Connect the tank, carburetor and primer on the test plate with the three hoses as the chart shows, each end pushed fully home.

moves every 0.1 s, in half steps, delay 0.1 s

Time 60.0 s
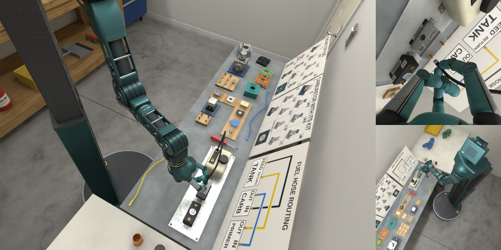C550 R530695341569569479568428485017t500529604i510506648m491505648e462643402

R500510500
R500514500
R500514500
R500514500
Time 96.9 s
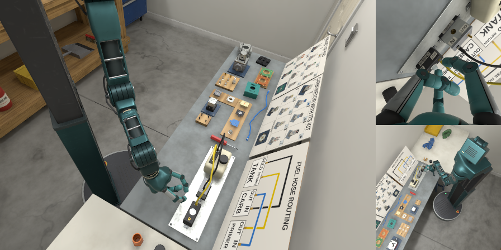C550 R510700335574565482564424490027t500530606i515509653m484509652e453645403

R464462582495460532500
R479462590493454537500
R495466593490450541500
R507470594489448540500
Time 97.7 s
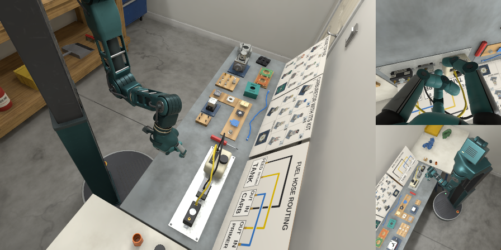C550 R506688372538592503580466550027t500530606i515509653m484509652e451649420

R563502582471446528500
R571512574472448532500
R576518563472454539500
R576524553470462542500
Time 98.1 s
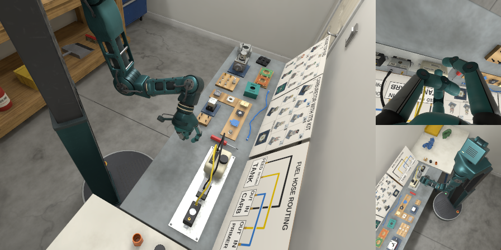C550 R518689388517598493559495580027t500530606i515509653m484509652e456648424

R571526541470472542500
R563526529468480540500
R549522518470486532500
R537518511477488521500
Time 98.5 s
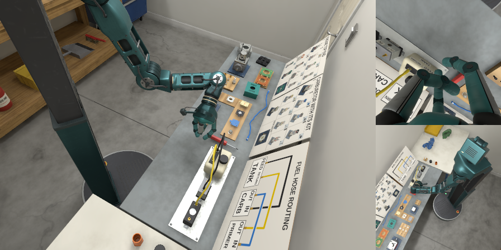C550 R532694395491596472540529587027t500530606i515509653m484509652e475643427

R522514503485490511500
R512510501493492504500
R504506499
R502502500
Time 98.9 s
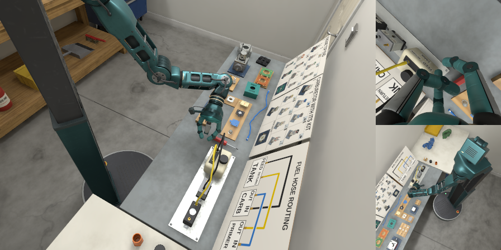C550 R536697396486591462532541586027t500530606i515509653m484509652e485638430

hold
hold
R500500500 B503500500
B512500500
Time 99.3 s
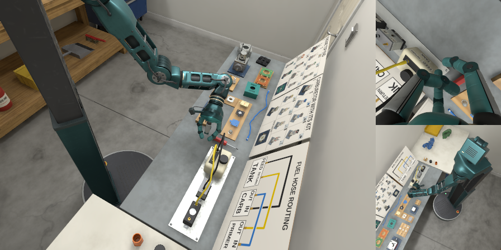C550 R536697396486591462532541586027t500530606i515509653m484509652e485638430

B524500500
B537500500
B548500500
B558500500
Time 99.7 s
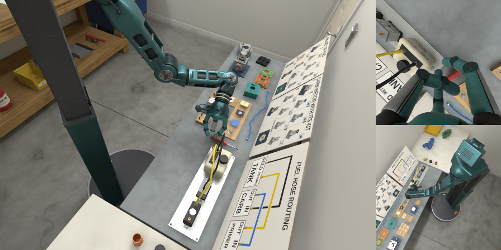C550 R545696401486592462532540586027t500530606i515509653m484509652e493638434

B564500500
B567500500
B568500500
B566500500
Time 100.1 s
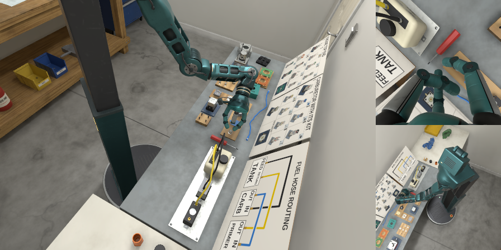C550 R569697413486591462532540586027t500530606i515509653m484509652e515638446

B561500500
B553500500
B543500500
B531500500
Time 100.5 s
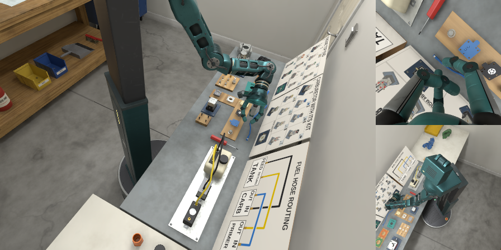C550 R591697425486591462531541586027t500530606i515509653m484509652e537638458

B518500500
hold
hold
hold
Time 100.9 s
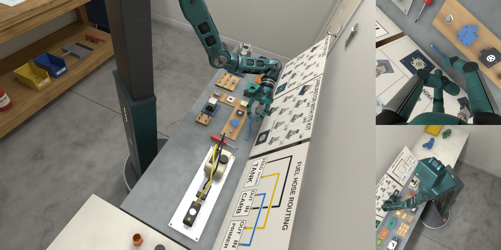C550 R596697427486591462532541586027t500530606i515509653m484509652e545638462

hold
hold
hold
hold
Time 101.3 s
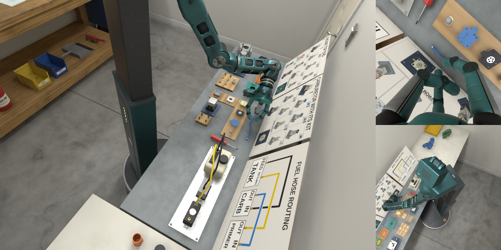C550 R596697427486591462532540586027t500530606i515509653m484509652e545638461

hold
hold
R497506495
R496516489
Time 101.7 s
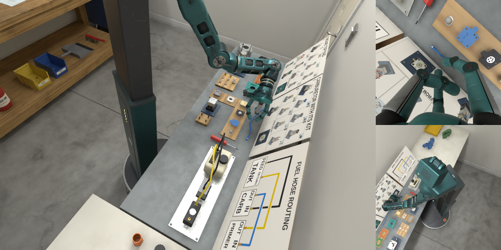C550 R596697427486591462532540586027t500530606i515509653m484509652e545638462

R495530478500502500500
R493538470
R491546461500504500500
R489552460
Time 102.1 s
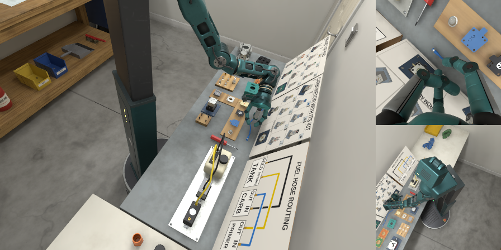C550 R595703422486591462533540585027t500530606i515509653m484509652e545637460

R490548465
R494542474
R497534485500502500500
R499524494
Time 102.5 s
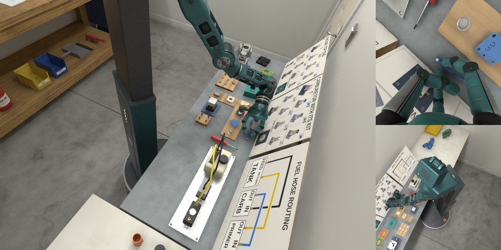C550 R593713416485591462533541585027t500530606i515509653m484509652e549635457

R500516498
R500510498
hold
hold
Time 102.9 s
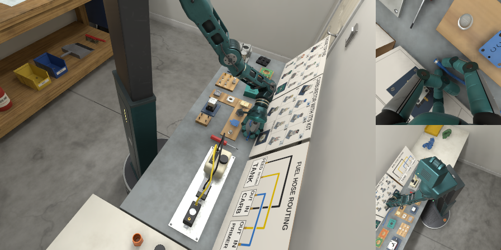C550 R593715415484591462534541585026t500530606i515508652m485508652e555631456

Ri502501501m498501502
Ri503502501
Ri493496500m508495500
Ri484491490m516491490
Rm515492490
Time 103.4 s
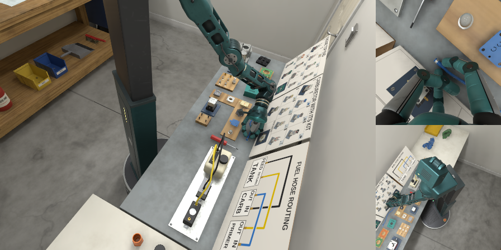C550 R593715415485591463534540585024t500530606i514508652m487508652e555630456

Ri489494492
Ri491495495m510495494
Rm510495494
Rt500499499
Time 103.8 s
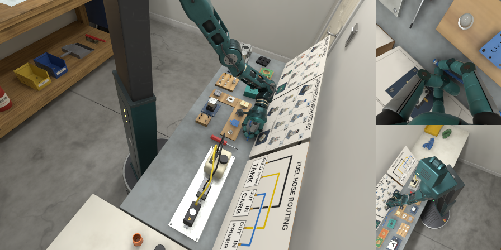C550 R593716415484591463534540585015t500530606i508505649m492504649e555630456

Rt500499498
hold
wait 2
Rt500500501i485491489m515491489
hold
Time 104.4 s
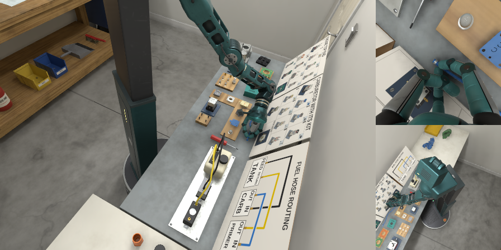C550 R593716415484591463534541585015t500529604i508505649m492504649e555630456

Rt500501502
hold
hold
Rt500500498
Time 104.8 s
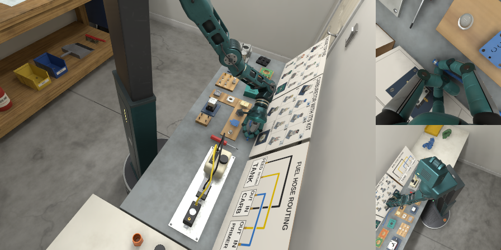C550 R593716415484591463534541585015t500529606i508505649m492504649e555630456

hold
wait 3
R500490500
R500478500
R498462500
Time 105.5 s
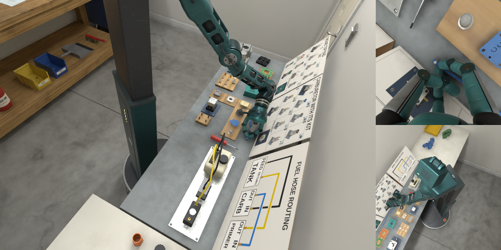C550 R593715415485591463534541585015t500530604i508505649m492504649e554631456

R498452500
R498456501
R500468500
R500484500
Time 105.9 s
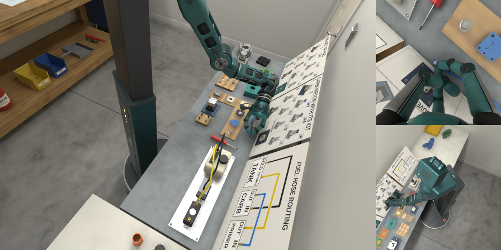C550 R593707415485592463534540585015t500529604i508505649m492504649e546637456

R500494500
hold
hold
R500494500498498500500
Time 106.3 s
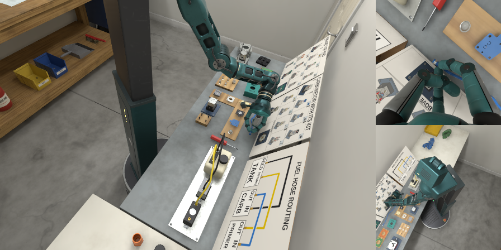C550 R593705415484591463534540585015t500530604i508505649m492504649e545637456

R502484500496496499500
R505468503492492498500
R507454506491490496500
R511436507487488495500
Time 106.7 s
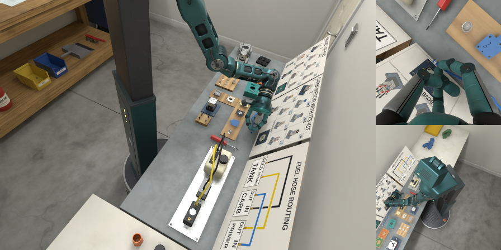C550 R594700415487590459531543585015t500529604i508505649m492504649e543638457

R512420509484486496500
R516406512480484497500
R517400514478484497500
R519398517479486495500
